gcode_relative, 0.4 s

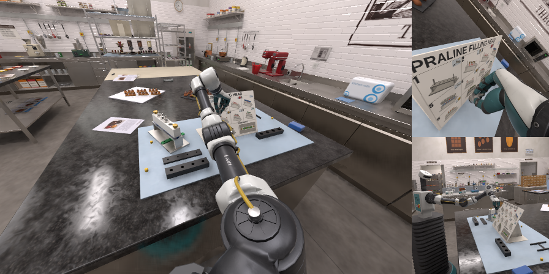R 375 -768 224, 0 0 -100, -29 -96 0, 7, tips 15 33 124, 23 54 125, 6 56 125, -11 43 56, -22 42 51. Base. Head -58 34. Camera 56 -82 563, 41 -70 -58, -85 -53 3

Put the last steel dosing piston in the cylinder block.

G91 G1 X63.0 Y58.4 Z-0.8 A-0.2 B0.1 C7.4 S0.0
